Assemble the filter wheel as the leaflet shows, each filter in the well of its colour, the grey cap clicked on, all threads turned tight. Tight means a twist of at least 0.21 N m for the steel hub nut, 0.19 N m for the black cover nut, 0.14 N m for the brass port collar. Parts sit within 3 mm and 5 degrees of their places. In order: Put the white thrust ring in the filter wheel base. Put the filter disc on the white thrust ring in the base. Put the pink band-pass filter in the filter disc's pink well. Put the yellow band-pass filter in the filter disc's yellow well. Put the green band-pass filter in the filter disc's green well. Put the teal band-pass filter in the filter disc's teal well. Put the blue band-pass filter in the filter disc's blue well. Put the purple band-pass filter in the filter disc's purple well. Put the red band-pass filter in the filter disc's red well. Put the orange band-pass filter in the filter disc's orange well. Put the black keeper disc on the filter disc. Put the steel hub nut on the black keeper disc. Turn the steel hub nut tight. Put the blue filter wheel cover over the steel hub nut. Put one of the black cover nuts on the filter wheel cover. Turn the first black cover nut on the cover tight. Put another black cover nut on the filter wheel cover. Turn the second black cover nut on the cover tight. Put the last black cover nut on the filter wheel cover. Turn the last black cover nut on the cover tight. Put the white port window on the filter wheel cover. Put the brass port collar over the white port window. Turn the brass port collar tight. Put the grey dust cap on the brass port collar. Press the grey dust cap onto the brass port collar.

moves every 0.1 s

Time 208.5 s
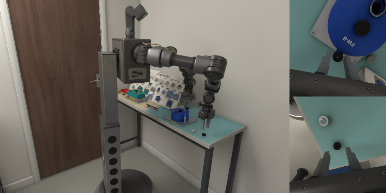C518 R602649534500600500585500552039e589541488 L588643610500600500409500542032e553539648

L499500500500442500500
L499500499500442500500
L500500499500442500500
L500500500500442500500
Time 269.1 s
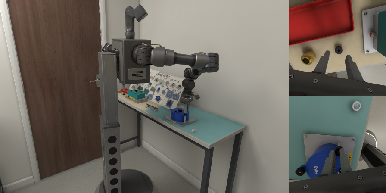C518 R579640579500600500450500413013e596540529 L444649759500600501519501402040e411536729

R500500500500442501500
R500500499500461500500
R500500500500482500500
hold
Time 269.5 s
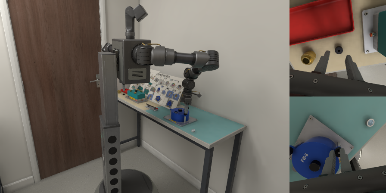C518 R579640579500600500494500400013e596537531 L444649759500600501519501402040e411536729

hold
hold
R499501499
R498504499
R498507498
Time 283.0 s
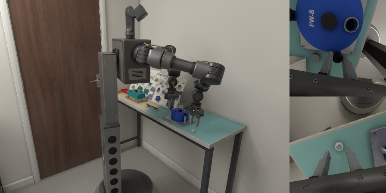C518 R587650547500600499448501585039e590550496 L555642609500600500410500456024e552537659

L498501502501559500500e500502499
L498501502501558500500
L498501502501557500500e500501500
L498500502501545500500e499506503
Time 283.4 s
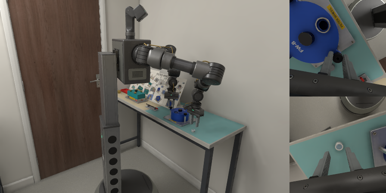C518 R587650547500600499448501585039e590550496 L555642609500600500405500531024e552536658

L499500502500531500500
L499500502500522501500
L499500502500519500500
L499500502501519500500
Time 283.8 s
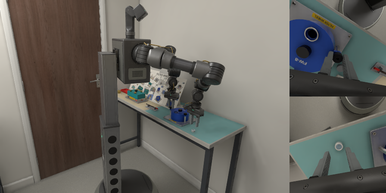C518 R587650547500600499448501585039e590550496 L554642609500600499422500562024e552537659

L499500502501522500500
L499500501501534500500
L499500501501544500500
L499500501501534500500
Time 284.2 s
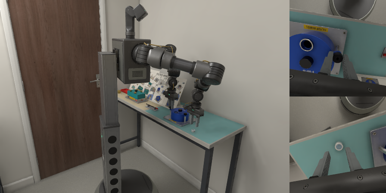C518 R587650547500600499448501585039e590550496 L554642609500600500454500589024e552534657

L499500501500516500500
hold
hold
hold
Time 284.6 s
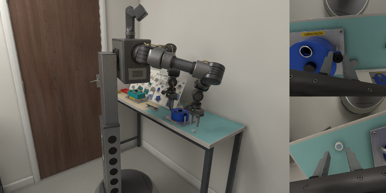C518 R587650547500600499448501585039e590550496 L554642609500600500467500595024e553533656

L499500501500477501510
L499500501500454501508
L500500501500440500500
L500500501500440500500
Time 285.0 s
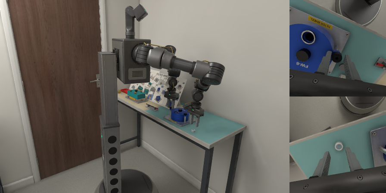C518 R587650547500600499448501585039e590550496 L554642609500600500421500562032e552537659

L500500500500439500500
L500500500500439500500e498512506
L500500499500439500500
L500500500500439500500
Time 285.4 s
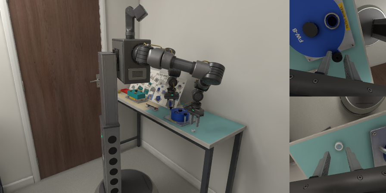C518 R587650547500600499448501585039e590550496 L554642609500600500401500485032e551542662

L500500500500439500500
L500500501500439500500
L500500500500439500500e499506501
L500500500500439500500e500501500
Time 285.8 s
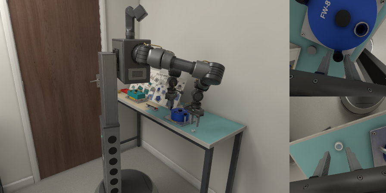C518 R587650548500600499448501585039e590550496 L554643610500600500444500417032e550547664

L500500499500439500500
L500500500500439500500e500500499
L500500500500439500500
L500499501500440500500e501496498
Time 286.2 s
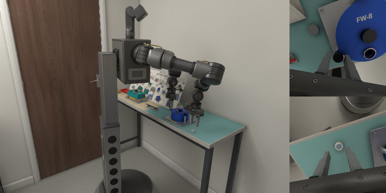C518 R587650547500600499448501585039e590550496 L554643609500600500522500402032e550547664

L499500500500439501500e501497498
L500500500500440500500
L500500499500439500500e500500500
L499500500500439500500e500501500
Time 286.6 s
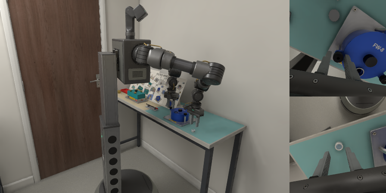C518 R587650547500600499448501585039e590550496 L554643609500600500586500448032e550548664

L500500501500439500500e501496499
L499500500500439500500e500500500
L500499500500439500500e500500499
L500500500500440501500e500500500
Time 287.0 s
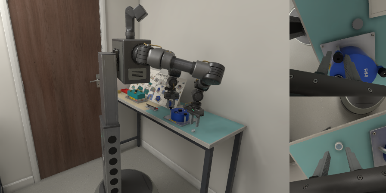C518 R587650547500600499448501585039e590550496 L554642609500600500596500527032e550547664

L500500500500439500500e500501500
L500500500500439500500e501496498
L499500500500439500500
L500500500500446500481e499504502
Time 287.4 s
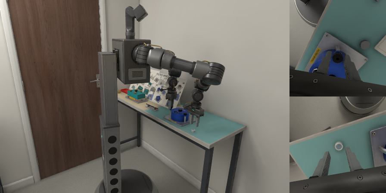C518 R587650547500600499448501585039e590550496 L554643609500600500547500588032e550547663

L500500500500485500500
L500500500500528500500
L500500500500555500500
L500500500500561500500e503485495
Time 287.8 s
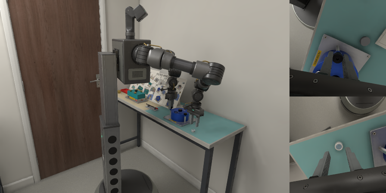C518 R587650547500600499448501585039e590550495 L554643609500600500573500568024e550546663

L499500500500562500500
L499500500500562500500e503484493
L499500499500562500500
L499500499500562500500e503483490
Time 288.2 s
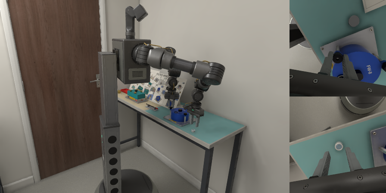C518 R587650547500600499448501585039e590550496 L555643610500600500600500492024e552540660

L498500499500562500500e502489493
L498500499500563500500e501494496
L498500499500562500500e500502500
L498500500500562500500e500501500
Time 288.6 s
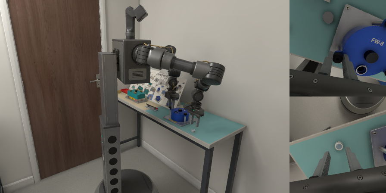C518 R587650547500600499448501585039e590550495 L555643609500600500561500421024e552537659

L497500500500562500500e500499500
L497500500500562500500e500500500
L497500500500562500500e500500500
L497500500500562501500e499505503
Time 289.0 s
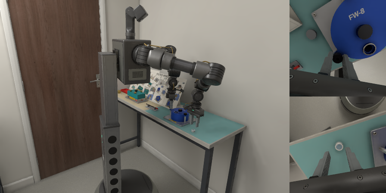C518 R587650547500600499448501585039e590550495 L555643609500600500483500401024e552537659

L497500501500563501500
L497500501500562500500e500501500
L497500501500563500500e500499500
L497500501501562500500e500503501
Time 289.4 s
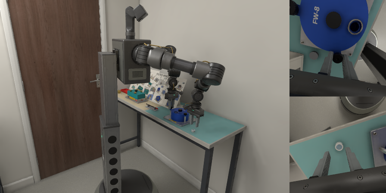C518 R587650547500600499448501585039e590550496 L555643609500600500416500446024e552537659

L498500502501562500500
L498500502501561500500e500504501
L498500502501562500500
L498500502501562500500e499503503
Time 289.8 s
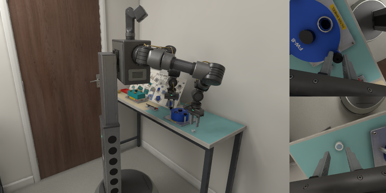C518 R587650547500600499448501585039e590550495 L555643609500600500403500525024e552537659

L499500502500562500500
L499500502500562500500e500497498
L499500502501562500500
L499500502501558500500
